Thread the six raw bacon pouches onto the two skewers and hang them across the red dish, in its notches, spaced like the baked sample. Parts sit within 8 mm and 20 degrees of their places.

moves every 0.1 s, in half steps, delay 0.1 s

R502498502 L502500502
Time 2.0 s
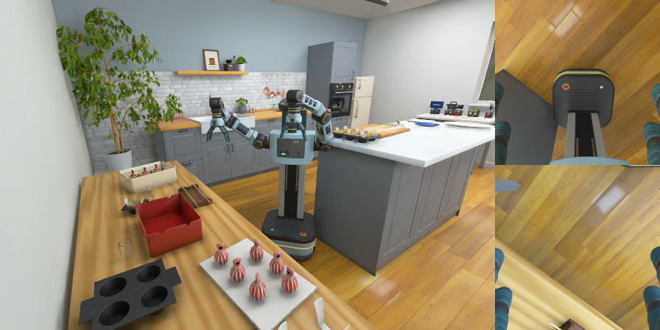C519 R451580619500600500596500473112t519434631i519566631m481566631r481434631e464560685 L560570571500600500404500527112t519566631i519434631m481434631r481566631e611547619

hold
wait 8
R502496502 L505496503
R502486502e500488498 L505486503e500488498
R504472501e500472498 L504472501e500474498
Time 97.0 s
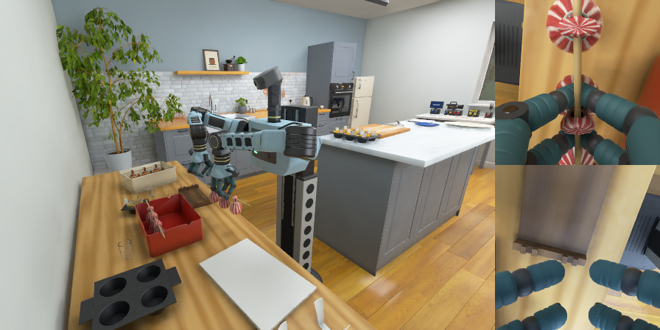C519 R443603513502600498570500571015t519484609i519516609m481516609r481484609e429540589 L473600460500600500427500432000t519501629i519498629m481499629r481502629e538540420

L406476402500518500500
L406490400498518500500
L411498404498516502500
L421500416498514502500
L436500432498512502500
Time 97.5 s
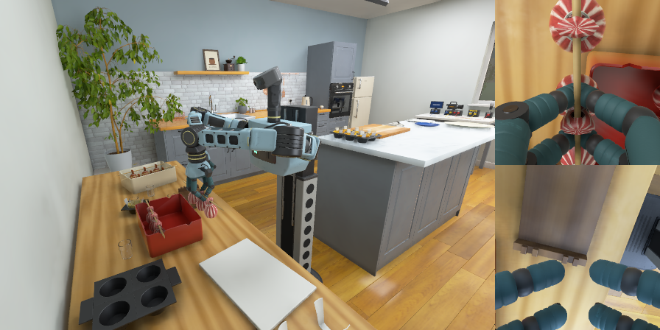C519 R443603513502600498570500571015t519484609i519516609m481516609r481484609e429540589 L452593439501600501418502443000t519501630i519498629m481499629r481502629e526541425

L455500453
hold
L492500491496502503500
hold
hold
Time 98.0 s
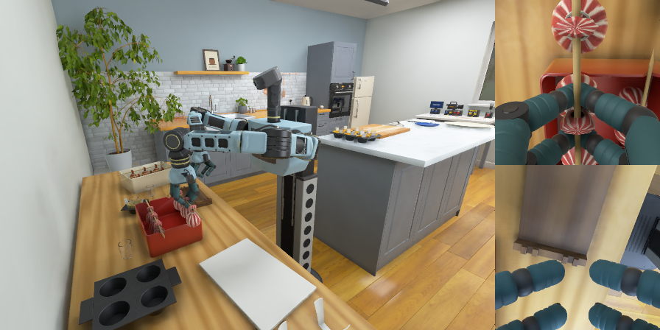C519 R443603513502600498570500571015t519484609i519516609m481516609r481484609e429540589 L445594431501600500416501446000t519501630i519498629m481499629r481502629e521543427

hold
L491500518t500495497m500506498r500493497
L478500536
L462502561m500506497r500492496e455496536
L453502579
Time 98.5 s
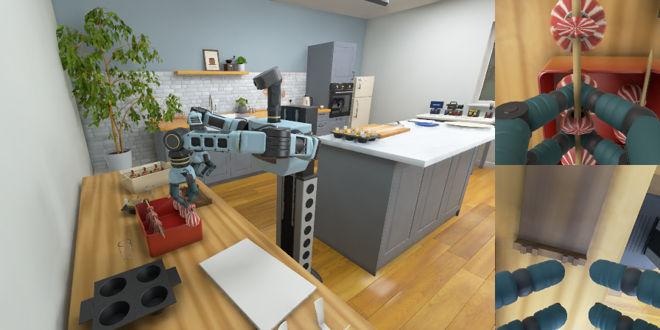C519 R443603513502600498570500571015t519484609i519516609m481516609r481484609e429540589 L443594434500600500415500447000t519502630i519498629m481499629r481502629e518542430

L448506588500502502500
L448512590
L453530581
L459550570
L474570547
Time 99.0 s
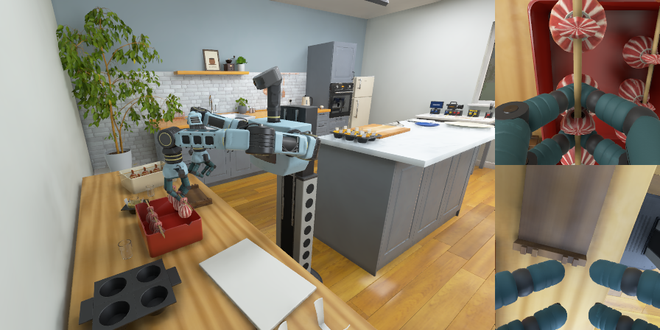C519 R443603513502600498570500571015t519484609i519516609m481516609r481484609e429540589 L432597452500600500415500447000t519501629i519498629m481499629r481502629e507544440

L487578529
L496572511
L501558504
L502544502
L504534501t500496498i500506497m500504498r500494497
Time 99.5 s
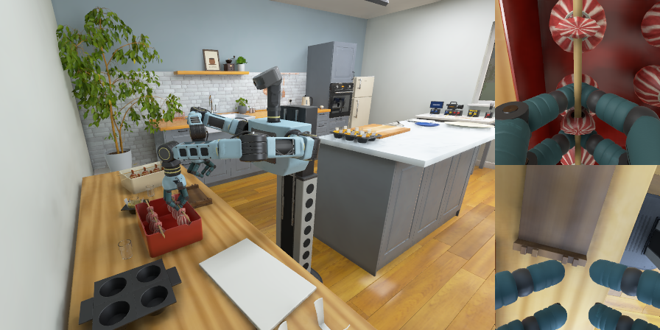C519 R443603513502600498570500571015t519484609i519516609m481516609r481484609e429540589 L428612456500600500415500447000t519502629i519498629m481499629r481502629e504551442

Lt500498499i500502499m500501499r500498499
Lt500501500i500499500m500499500r500501500
L502500500t500503500i500497500m500497500r500503500
Lt500505500i500495500m500495500r500505500
Lt500510501i500489501m500488501r500511501
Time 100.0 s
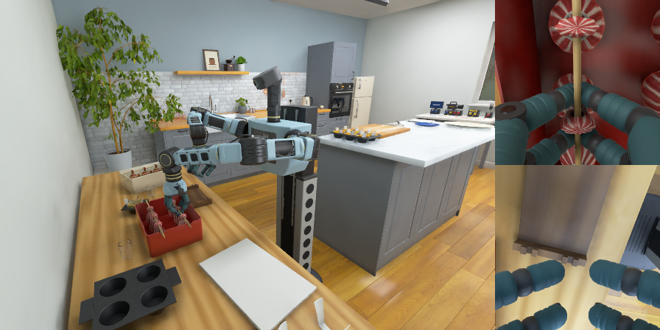C519 R443603513502600498570500571015t519484609i519516609m481516609r481484609e429540589 L428616456500600500415500447000t519505630i519495629m481496630r481505630e504552442

Lt499509501m500487501r500510501
Lm500492501r500506501
Li500497501m500497500
Lt500501500r500501500
hold
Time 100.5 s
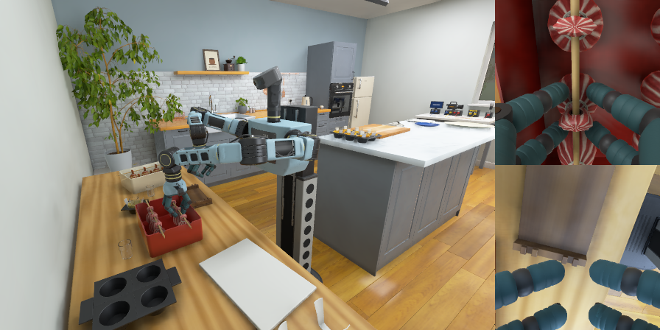C519 R443603513502600498570500571015t519484609i519516609m481516609r481484609e429540589 L428616456500600500415500447014t519515631i519485631m481485630r481515631e504552442

hold
L504496499
L504494499
L504490499m500500501
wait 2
L502498502
hold
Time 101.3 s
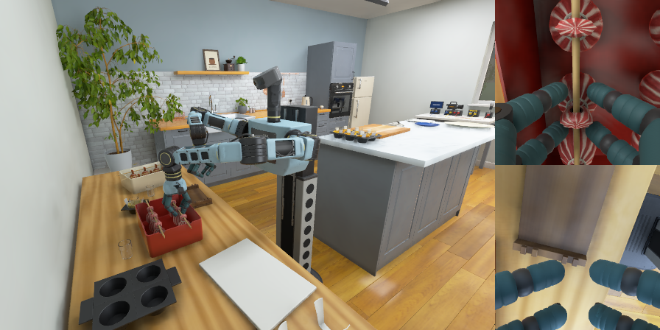C519 R443603513502600498570500571015t519484609i519516609m481516609r481484609e429540589 L428614456500600500415500447014t519515631i519485631m481485631r481515631e504552441

hold
L502482500
L504462499t500506500i500494500m500494500r500506500
L503436495t500518500i500482500m500482500r500518500
L506418489t500529500i500471500m500471500r500529500
L509410468t500528500i500471500m500471499r500529500
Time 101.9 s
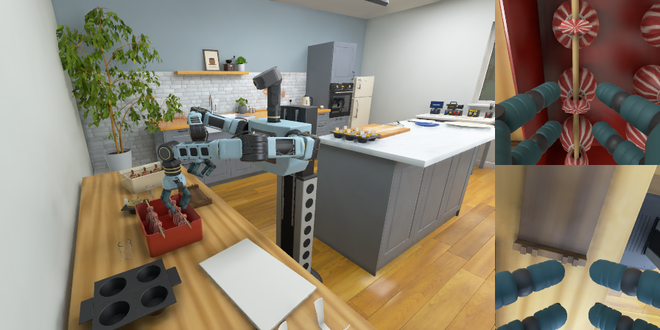C519 R443603513502600498570500571015t519484609i519516609m481516609r481484609e429540589 L428608456500600500415500447035t519526631i519475631m481475632r481525631e504549441

L513414445m500480499
L517430420
L520448405
L521462399r500502500
L522468401
